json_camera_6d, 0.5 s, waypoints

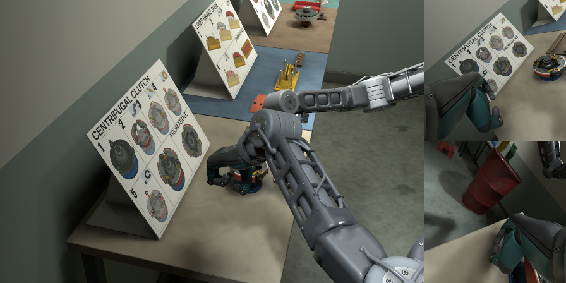R 186 120 1293, -19 85 49, 23 53 -82, 0, tips 18 38 105, 19 52 106, 6 43 70, -10 40 62. L 37 103 1018, -1 84 54, 80 33 -51, 7, tips 17 -31 107, 18 -63 108, 6 -43 74, -10 -40 66. Base. Camera 802, 1 -84 -55
{"right": {"position": [0.186, 0.120, 1.293], "rotation": [0.954, 0.044, 0.298, 0.231, 0.526, -0.819], "gripper": 0.000, "thumb": [0.018, 0.038, 0.105], "index": [0.019, 0.052, 0.106], "middle": [0.006, 0.043, 0.070], "ring": [-0.010, 0.040, 0.062]}, "left": {"position": [0.037, 0.103, 1.018], "rotation": [0.603, -0.427, 0.674, 0.797, 0.330, -0.505], "gripper": 0.007, "thumb": [0.017, -0.031, 0.107], "index": [0.018, -0.063, 0.108], "middle": [0.006, -0.043, 0.074], "ring": [-0.010, -0.040, 0.066]}, "base": [0.000, 0.000, 0.000]}

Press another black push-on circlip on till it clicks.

{"right": {"position": [0.186, 0.120, 1.293], "rotation": [0.953, 0.045, 0.298, 0.232, 0.525, -0.819], "gripper": 0.000, "thumb": [0.018, 0.040, 0.105], "index": [0.019, 0.049, 0.106], "middle": [0.006, 0.044, 0.064], "ring": [-0.010, 0.042, 0.058]}, "left": {"position": [0.037, 0.103, 1.018], "rotation": [0.603, -0.427, 0.674, 0.797, 0.330, -0.505], "gripper": 0.007, "thumb": [0.017, -0.031, 0.107], "index": [0.018, -0.064, 0.107], "middle": [0.006, -0.044, 0.074], "ring": [-0.010, -0.040, 0.065]}, "base": [0.000, 0.000, 0.000]}
